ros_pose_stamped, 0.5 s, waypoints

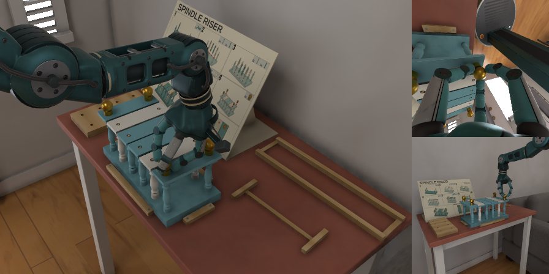R 168 470 165, -30 -34 -89, -59 -66 46, 25, tips 0 -22 153, 17 10 153, -18 10 153. Base. Camera 609 -45 763, -44 65 -62, 82 57 1
pose: {position: {x: 0.1678, y: 0.4695, z: 0.1654}, orientation: {x: 0.908, y: -0.346, z: -0.084, w: 0.220}}
gripper: {position: 0.0252}
thumb: {thumb_x: 0.0000, thumb_y: -0.0219, thumb_z: 0.1528}
index: {index_x: 0.0173, index_y: 0.0100, index_z: 0.1535}
middle: {middle_x: -0.0181, middle_y: 0.0105, middle_z: 0.1533}
base: {forward: 0.0000, left: 0.0000, turn_left: 0.000}

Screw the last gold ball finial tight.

pose: {position: {x: 0.1678, y: 0.4680, z: 0.1654}, orientation: {x: 0.736, y: -0.635, z: -0.153, w: 0.179}}
gripper: {position: 0.0079}
thumb: {thumb_x: 0.0000, thumb_y: -0.0130, thumb_z: 0.1489}
index: {index_x: 0.0081, index_y: 0.0049, index_z: 0.1474}
middle: {middle_x: -0.0061, middle_y: 0.0035, middle_z: 0.1471}
